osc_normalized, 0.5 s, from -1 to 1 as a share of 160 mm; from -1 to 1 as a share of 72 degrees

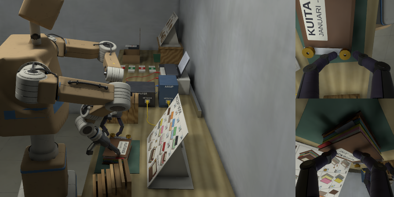R 314 -15 65, 54 36 -76, -55 84 0, 34, tips 0 -25 147, 0 25 147. L 319 128 78, 0 0 -100, -98 21 0, 32, tips 0 25 146, 0 -24 147. Base. Camera 192 -1340 859, 19 91 -37, 98 -19 2

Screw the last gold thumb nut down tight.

[0.000, 0.000, 0.000, 0.000, 0.000, 0.000, 0.40, 0.000, 0.005, 0.007, 0.000, -0.006, -0.004, -0.002, 0.002, -0.003, 0.000, 0.001, -0.020, 0.66, 0.000, -0.020, 0.003, 0.000, -0.023, -0.001, 0.000, 0.000, 0.000]
